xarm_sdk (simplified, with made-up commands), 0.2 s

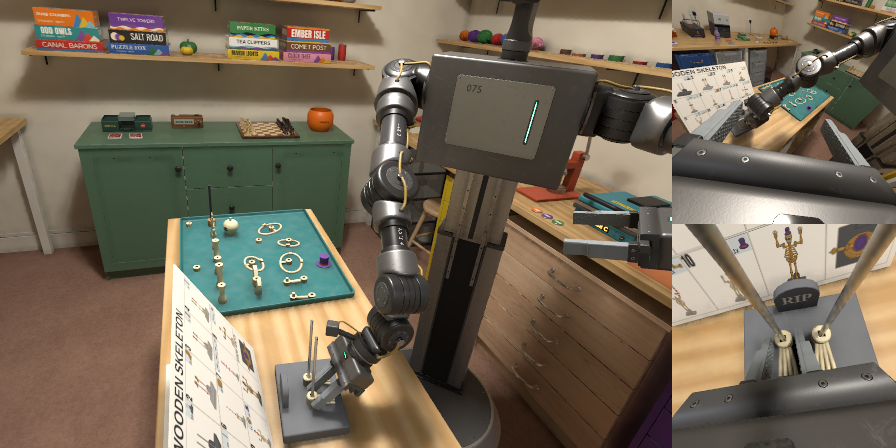R 659 -166 45, 46 -49 -74, -73 -68 0, 30. L 526 183 467, -13 -95 -28, -99 13 0, 110. Base. Camera 1179 77 726, -81 -36 -45, -44 89 8
right.set_servo_cartesian([659.3, -166.1, 44.7, -180.0, -41.9, -47.1])
right.set_gripper_position(233)
left.set_servo_cartesian([526.2, 183.2, 467.2, 179.1, -74.0, -96.6])
left.set_gripper_position(850)
base.move(0.0, 0.0, 0.0)

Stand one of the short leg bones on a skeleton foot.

right.set_servo_cartesian([644.1, -151.7, 69.1, -179.8, -42.0, -47.2])
left.set_servo_cartesian([526.2, 183.0, 467.2, 179.1, -74.0, -96.7])
